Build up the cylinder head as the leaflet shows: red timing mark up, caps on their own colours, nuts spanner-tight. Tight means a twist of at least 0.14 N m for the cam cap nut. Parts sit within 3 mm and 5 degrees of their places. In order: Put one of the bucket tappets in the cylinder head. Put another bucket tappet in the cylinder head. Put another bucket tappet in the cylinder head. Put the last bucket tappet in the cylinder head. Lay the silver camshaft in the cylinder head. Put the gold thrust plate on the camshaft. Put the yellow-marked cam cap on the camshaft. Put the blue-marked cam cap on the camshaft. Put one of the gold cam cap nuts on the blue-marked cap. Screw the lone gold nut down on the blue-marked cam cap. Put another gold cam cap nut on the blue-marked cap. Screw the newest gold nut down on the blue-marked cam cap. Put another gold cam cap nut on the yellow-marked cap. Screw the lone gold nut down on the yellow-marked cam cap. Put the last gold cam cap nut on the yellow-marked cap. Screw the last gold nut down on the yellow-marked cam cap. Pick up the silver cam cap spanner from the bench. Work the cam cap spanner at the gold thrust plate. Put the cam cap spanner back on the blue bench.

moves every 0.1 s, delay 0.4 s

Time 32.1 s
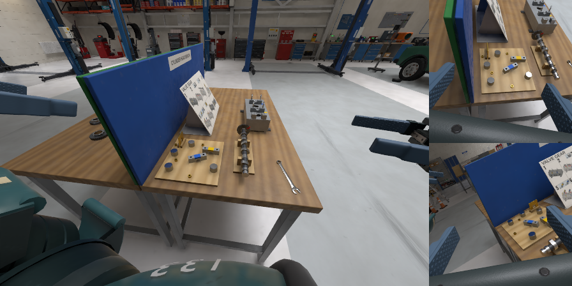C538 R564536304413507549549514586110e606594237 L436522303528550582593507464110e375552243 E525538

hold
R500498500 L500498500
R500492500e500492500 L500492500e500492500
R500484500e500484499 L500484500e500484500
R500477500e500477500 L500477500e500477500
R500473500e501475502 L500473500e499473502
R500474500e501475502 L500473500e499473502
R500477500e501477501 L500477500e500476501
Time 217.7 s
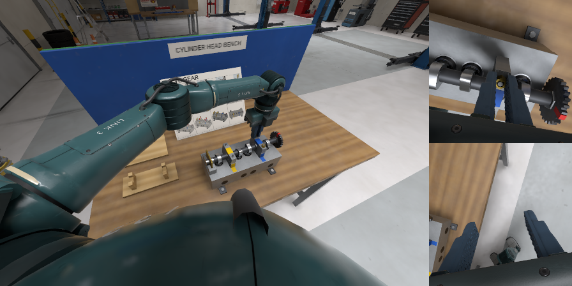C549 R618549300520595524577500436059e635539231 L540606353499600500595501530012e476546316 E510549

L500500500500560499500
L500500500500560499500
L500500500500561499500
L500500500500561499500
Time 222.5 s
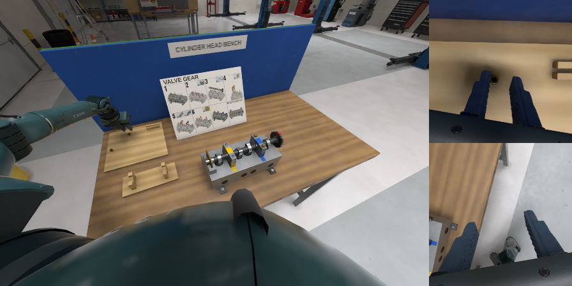C549 R618549300520595524577500436059e635539231 L384631387493593537598500518025e389555296 E510549

hold
L501506500500498500500
L501512499500497500500
L501514499
L500510500500498500500
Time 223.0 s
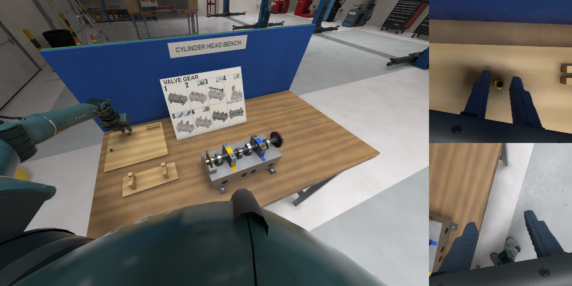C549 R618549300520595524577500436059e635539231 L382632387493593537598501518025e389556297 E510549

L500505500
hold
L500500500
hold
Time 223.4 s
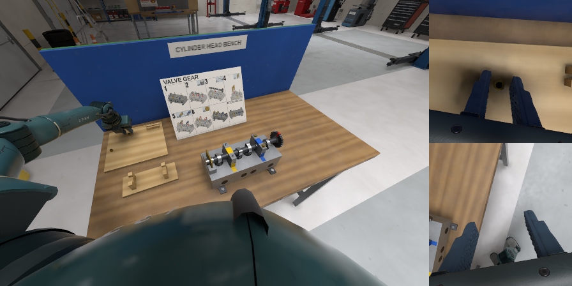C549 R618549300520595524577500436059e635539231 L383636387492592537598501520025e391558297 E510549

L500500500500500500475
hold
hold
hold
hold
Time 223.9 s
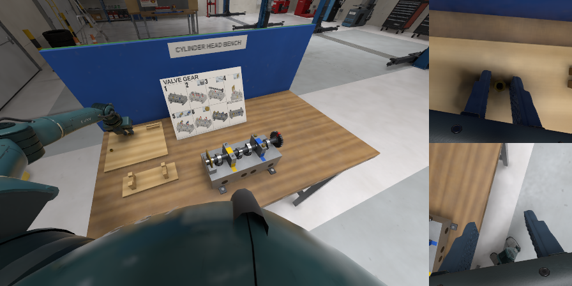C549 R618549300520595524577500436059e635539231 L383637387491593537598501522024e391558298 E510549

hold
L501487500
L504472499
L512460495499503500500
L522456490499507499500
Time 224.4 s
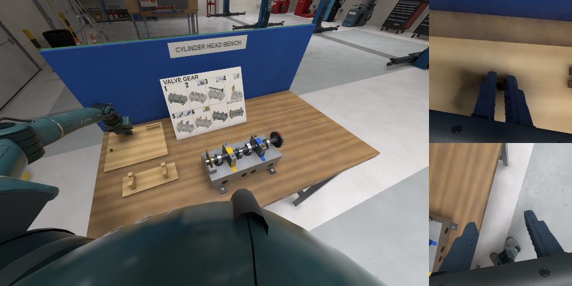C549 R618549300520595524577500436059e635539231 L383637387491593537598501522012e391558298 E510549

L532458486500510499500
L538464483500511500500
L545473481500512500500
L549481480499512499500
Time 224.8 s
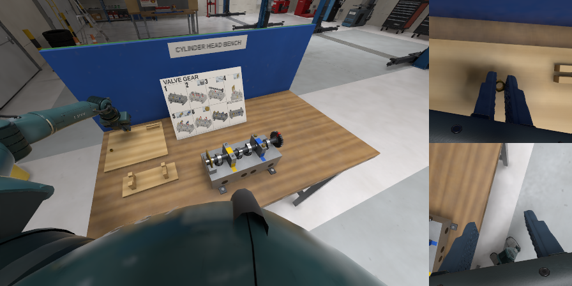C549 R618549300520595524577500436059e635539231 L385628386492593537598501520012e387553295 E510549

L551488478499513499500
L553491477499514500500e499496499
L553492477500515500500e501496502
L553492477500515499500e502498503
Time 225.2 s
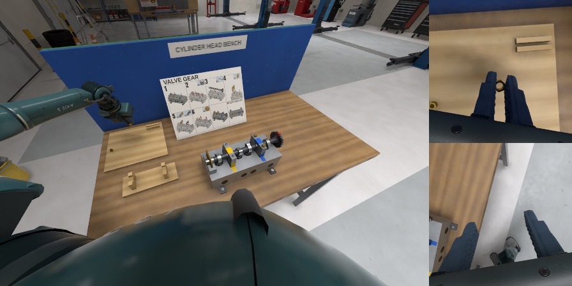C549 R618549300520595524577500436059e635539231 L401612380497592538600501505012e381547289 E510549

L552494476499515499500e504499506
L553494476499515500500
L553493477500516500500
L553492477500516500500
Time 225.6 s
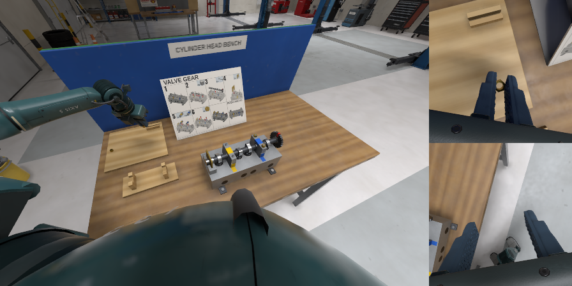C549 R618549300520595524577500436059e635539231 L422608371505593537599501486012e380546288 E510549

L552493476500515500500
L553493476500515499500
L552493477499515499500e518500520
L553492476499515500500e522498523
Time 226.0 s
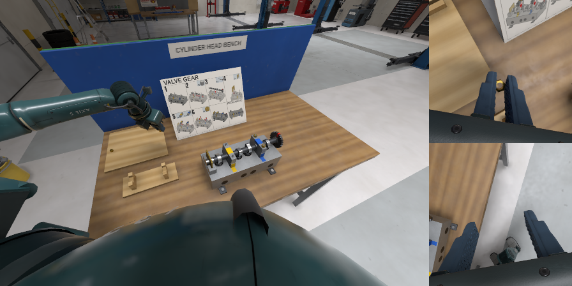C549 R618549300520595524577500436059e635539231 L444606361513593535593501464012e383546291 E510549

L552492476500514500500
L552493476500514500500
L552493476500514499500
L552492476500513499500
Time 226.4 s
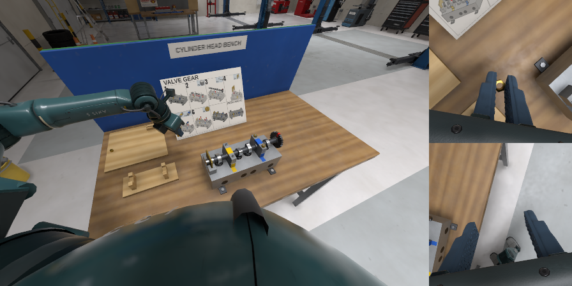C549 R618549300520595524577500436059e635539231 L466602351521593531583500445012e389547299 E510549

L551492476500512500500
L551494476499511500500e542497521
L547497478499509500500
L540501481500507499500
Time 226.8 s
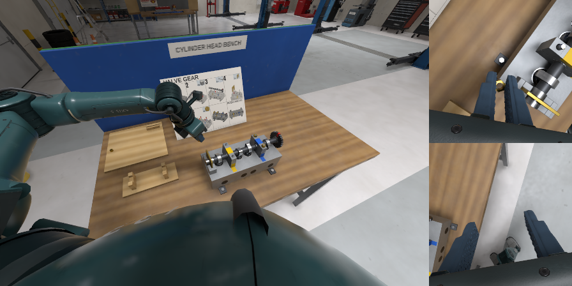C549 R618549300520595524577500436059e635539231 L488599342526593526570500429012e401547309 E510549

L526508488
L513515494
L504512498500501500500
L501505499
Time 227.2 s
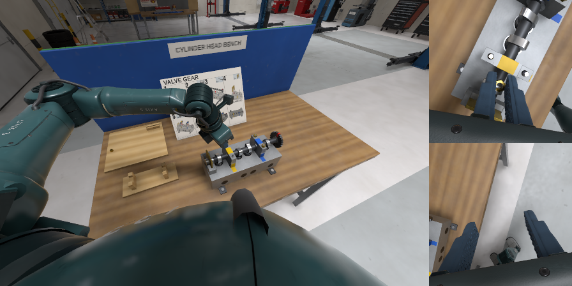C549 R618549300520595524577500436059e635539231 L509597332530593521558500419012e418547318 E510549

L500500500500500500500
hold
hold
hold
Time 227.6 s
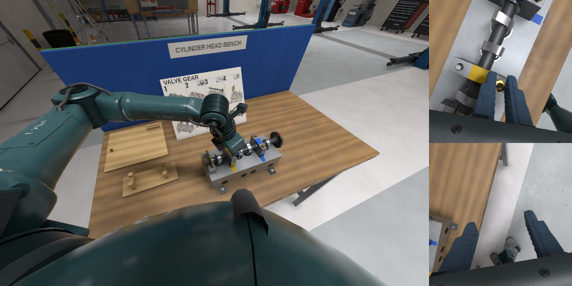C549 R618549300520595524577500436059e635539231 L517601329531593520555500416012e425550319 E510549

L500502500
L500504499501500500500
L500505499
L500506499
L500506500
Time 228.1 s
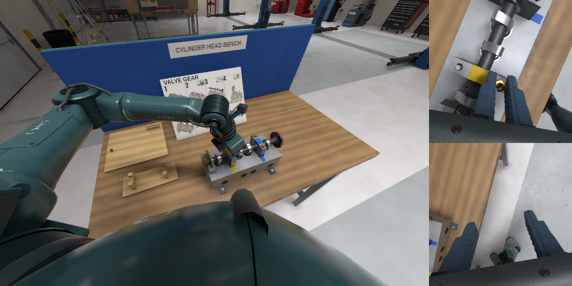C549 R618549300520595524577500436059e635539231 L517601329531593520555500416012e425550319 E510549

L500506500
L500500500
L500500501
hold
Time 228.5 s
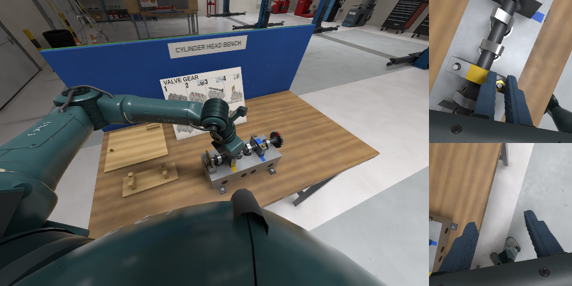C549 R618549300520595524577500436059e635539231 L517604328531593521555500416012e425551319 E510549

hold
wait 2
L500500500500511500500
L500500500500524500500
L501500499500535500500
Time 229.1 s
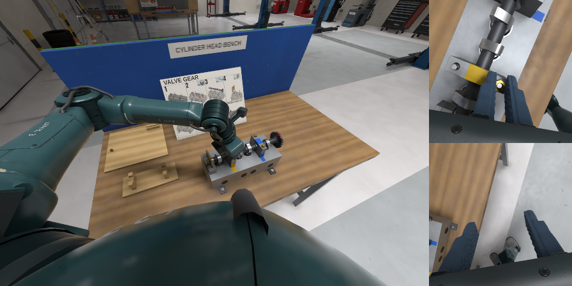C549 R618549300520595524577500436059e635539231 L517604328531593521555500416012e425551319 E510549

L500500499501540500500
L500500499501543500500
L500500499501542500500
L500500499501538499500
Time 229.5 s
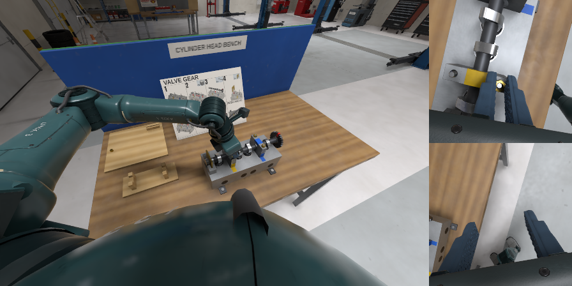C549 R618549300520595524577500436059e635539231 L517604328535593513535500406012e423551319 E510549

L499500499500530499500
L500500500500518500500
hold
hold
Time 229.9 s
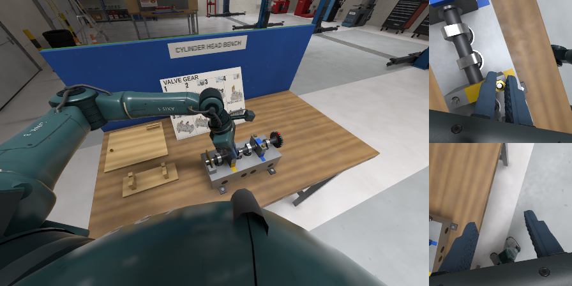C549 R618549300520595524577500436059e635539231 L517604327536593491476500403012e423551319 E510549

hold
L500500501501500500510
L500500501501500500509
hold
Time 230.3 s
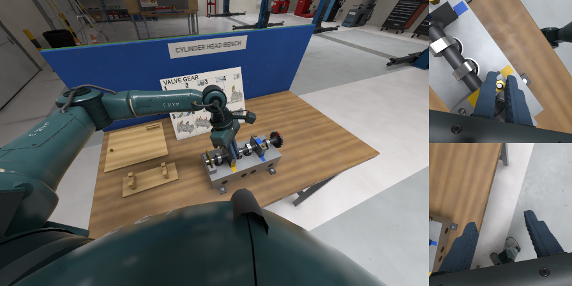C549 R618549300520595524577500436059e635539231 L517604327534593483455500411012e426551320 E510549

hold
L500500500500490502500
L500500501502471507500
L499501502502457510500
L499501502501453511500
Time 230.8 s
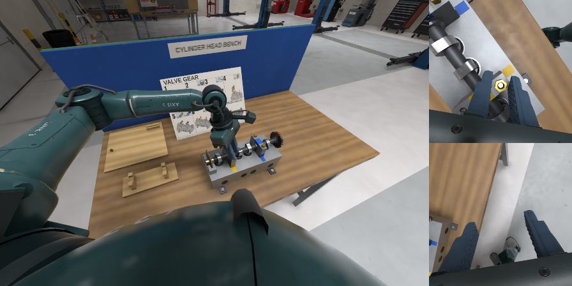C549 R618549300520595524577500436059e635539231 L517604327534593484455501411021e426551319 E510549

L498501502498452511500
L498501501497452511500
L498501500495452511500e523494504
L498501499493451510500
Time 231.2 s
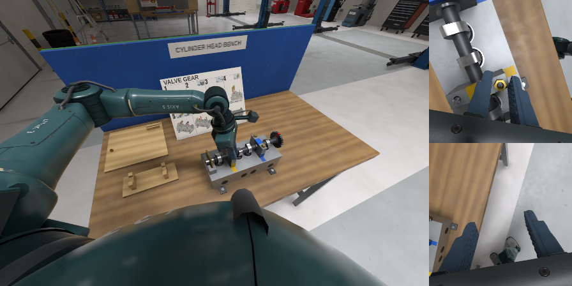C549 R618549300520595524577500436059e635539231 L517604327529596497489500401021e427549320 E510549

L498501500492451508500
L499501499492452506500
L500500499493452504500
L500500499496452502500
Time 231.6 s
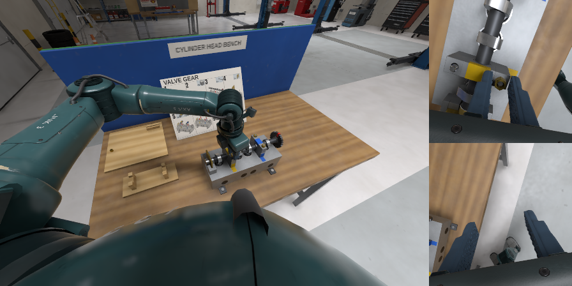C549 R618549300520595524577500436059e635539231 L516605328512599508554500416021e435546322 E510549

L500500500499462501500
L500500500500481500500
hold
L500501500500500500500
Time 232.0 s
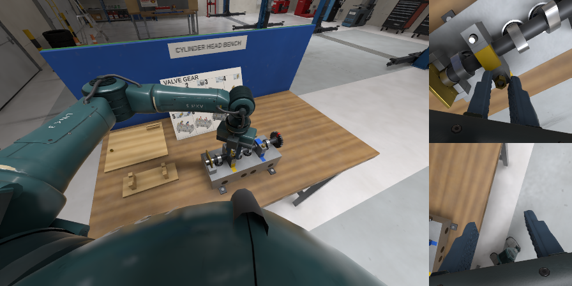C549 R618549300520595524577500436059e635539231 L515605328500600500596500472021e441547322 E510549

hold
L500500500500500500479
hold
hold
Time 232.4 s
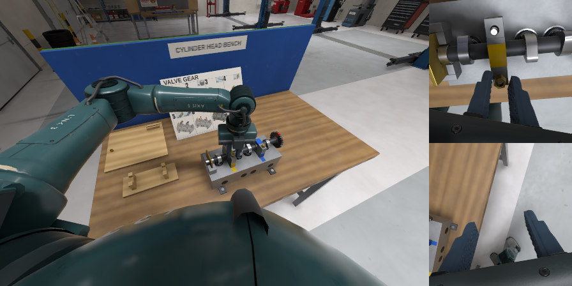C549 R618549300520595524577500436059e635539231 L516605328500600499600500506021e441548322 E510549

L500500500
L500500500500513500500
L500500500501535500500
L500500500501552499500
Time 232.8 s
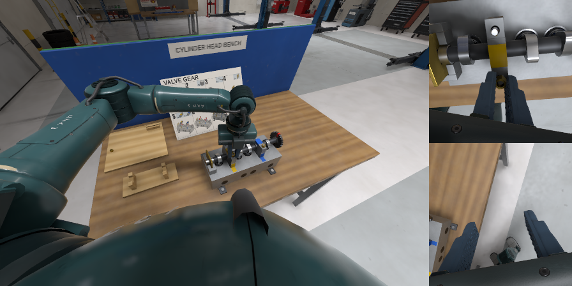C549 R618549300520595524577500436059e635539231 L515605328500600499600500506013e441548322 E510549

L500500500500557499500
L500500500500558499500
L500500500500558499500e501492501
L500500500500558499500
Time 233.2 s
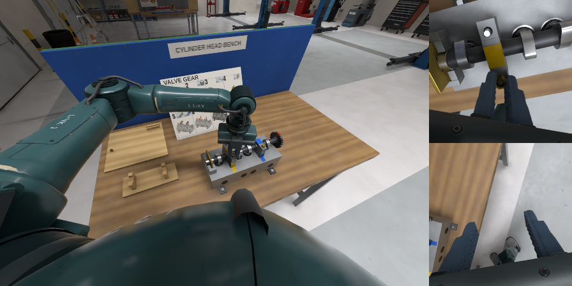C549 R618549300520595524577500436059e635539231 L515605328499600500599501483012e441547322 E510549

L500500500500559499500
L500500500500559499500
L500500500500559499500
L500500500500558499500
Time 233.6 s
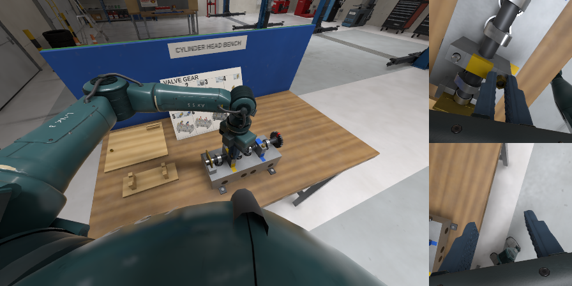C549 R618549300520595524577500436059e635539231 L515605328499600500554501416012e442545323 E510549

L500500500500558499500
L500500501500558499500
L500500501500558499500
L500500501500558499500
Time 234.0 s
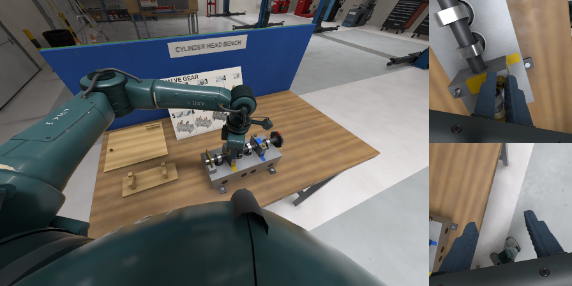C549 R618549300520595524577500436059e635539231 L515604327500600500472500404012e442543323 E510549

L500500501501559499500
L500500501501559499500
L500500501501558499500
L500500501501558499500
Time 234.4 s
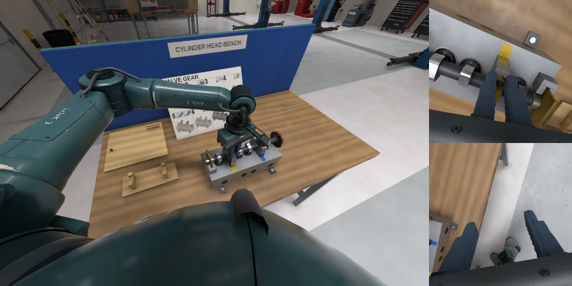C549 R618549300520595524577500436059e635539231 L515604327500600500410500456012e441543323 E510549

L501500501500559499500
L501500501500546500500
L501500500500524500500
hold
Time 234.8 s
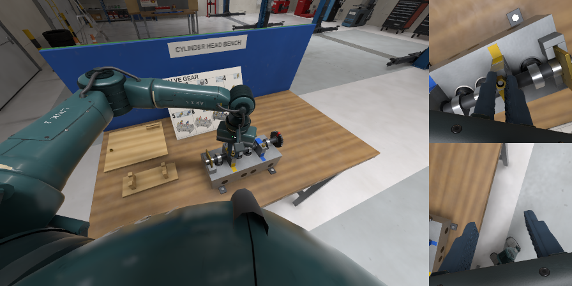C549 R618549300520595524577500436059e635539231 L515605327500600500407500538012e441542323 E510549

hold
L501500500500500499510
L501500500500500499509
L500500500
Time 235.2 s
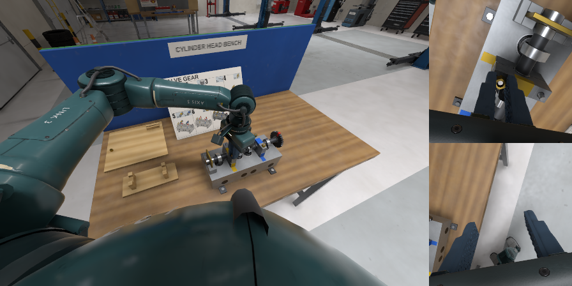C549 R618549300520595524577500436059e636539231 L515605327500600499447500585012e442542323 E510549

hold
L500500500500496500500
L500500500500475501500
L500500500500453501500e501498500
